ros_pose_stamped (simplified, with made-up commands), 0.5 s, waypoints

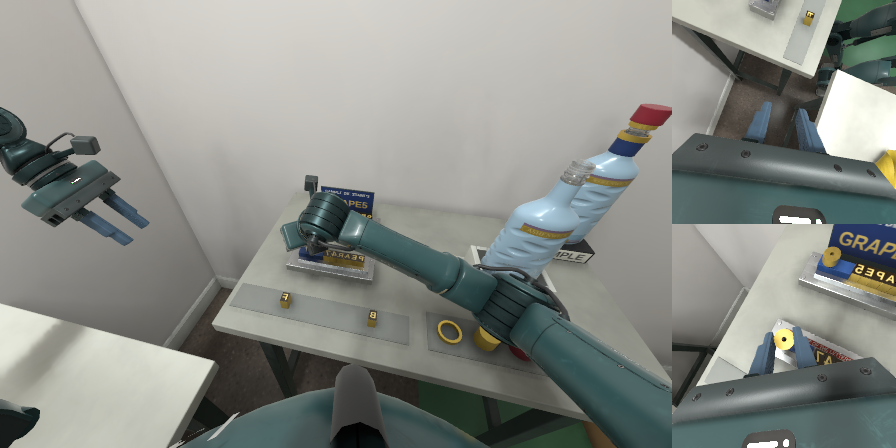R 512 102 849, 56 30 -77, 48 -88 1, 25. L 425 406 935, 1 -50 -86, -100 0 -1, 36. Base. Camera 114 5 1239, 76 5 -65, 6 -100 0
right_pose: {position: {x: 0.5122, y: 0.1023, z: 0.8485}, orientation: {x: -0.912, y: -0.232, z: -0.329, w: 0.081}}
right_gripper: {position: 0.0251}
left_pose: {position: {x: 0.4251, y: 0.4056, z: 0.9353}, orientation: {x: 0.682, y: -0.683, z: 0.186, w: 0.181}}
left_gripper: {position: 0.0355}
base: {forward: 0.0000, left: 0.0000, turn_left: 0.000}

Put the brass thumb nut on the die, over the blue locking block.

right_pose: {position: {x: 0.5143, y: 0.1005, z: 0.8385}, orientation: {x: -0.912, y: -0.232, z: -0.329, w: 0.081}}
right_gripper: {position: 0.0160}
left_pose: {position: {x: 0.4257, y: 0.4051, z: 0.9351}, orientation: {x: 0.682, y: -0.683, z: 0.186, w: 0.181}}
base: {forward: 0.0002, left: 0.0000, turn_left: 0.000}
